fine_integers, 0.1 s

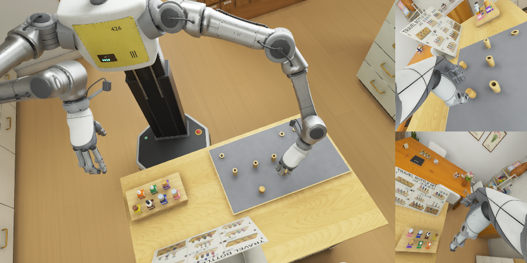R 563 11 548, 0 0 -100, 100 0 0, 104, tips 9 -10 133, 25 112 135, 7 113 135, -11 113 131. L 484 616 82, 0 -1 -100, -67 74 -1, 34, tips 14 -25 134, 26 -75 135, 7 -75 135, -11 -43 71. Base. Camera 951 365 1253, -51 -9 -86, 5 99 -13
56257,1130,54753,-22210,-22217,42,10370,876,-996,13307,2490,11223,13492,653,11267,13535,-1139,11307,13135,48429,61561,8238,11233,-29267,139,3379,1444,-2548,13416,2577,-7545,13536,690,-7547,13549,-1073,-4334,7120,0,0,0

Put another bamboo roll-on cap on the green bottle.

56215,1145,54771,-22209,-22215,50,10370,876,-993,13308,2491,11222,13493,655,11266,13535,-1140,11305,13136,48453,61953,7422,11406,-29221,69,3378,1413,-2620,13400,2579,-7541,13538,702,-7516,13538,-1070,-4351,7102,5,-9,0
